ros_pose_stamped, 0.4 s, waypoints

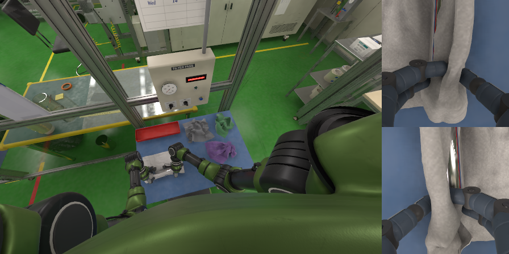R 280 64 845, -2 24 -97, 100 0 -2, 17, tips 0 -19 146, 12 5 139, -12 25 146. L 283 214 845, -2 -23 -97, -100 1 2, 19, tips 0 22 146, 12 -6 138, -12 -23 146. Base. Camera 91 -18 1824, 46 -11 -88, -23 -97 0
right_pose: {position: {x: 0.2800, y: 0.0644, z: 0.8451}, orientation: {x: -0.701, y: -0.703, z: -0.079, w: 0.093}}
right_gripper: {position: 0.0170}
right_thumb: {thumb_x: 0.0000, thumb_y: -0.0191, thumb_z: 0.1456}
right_index: {index_x: 0.0115, index_y: 0.0054, index_z: 0.1385}
right_middle: {middle_x: -0.0115, middle_y: 0.0247, middle_z: 0.1459}
left_pose: {position: {x: 0.2826, y: 0.2136, z: 0.8452}, orientation: {x: 0.701, y: -0.703, z: 0.074, w: 0.090}}
left_gripper: {position: 0.0194}
left_thumb: {thumb_x: 0.0000, thumb_y: 0.0219, thumb_z: 0.1457}
left_index: {index_x: 0.0115, index_y: -0.0058, index_z: 0.1378}
left_middle: {middle_x: -0.0115, middle_y: -0.0233, middle_z: 0.1464}
base: {forward: 0.0000, left: 0.0000, turn_left: 0.000}

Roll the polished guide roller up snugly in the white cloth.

right_pose: {position: {x: 0.2740, y: 0.0604, z: 0.8420}, orientation: {x: -0.704, y: -0.701, z: -0.065, w: 0.097}}
right_gripper: {position: 0.0177}
right_thumb: {thumb_x: 0.0000, thumb_y: -0.0179, thumb_z: 0.1454}
right_index: {index_x: 0.0115, index_y: 0.0175, index_z: 0.1462}
right_middle: {middle_x: -0.0115, middle_y: 0.0171, middle_z: 0.1464}
left_pose: {position: {x: 0.2753, y: 0.2133, z: 0.8403}, orientation: {x: 0.704, y: -0.701, z: 0.065, w: 0.096}}
left_gripper: {position: 0.0185}
left_thumb: {thumb_x: 0.0000, thumb_y: 0.0185, thumb_z: 0.1452}
left_index: {index_x: 0.0115, index_y: -0.0169, index_z: 0.1462}
left_middle: {middle_x: -0.0115, middle_y: -0.0162, middle_z: 0.1463}
base: {forward: -0.0006, left: 0.0002, turn_left: 0.000}
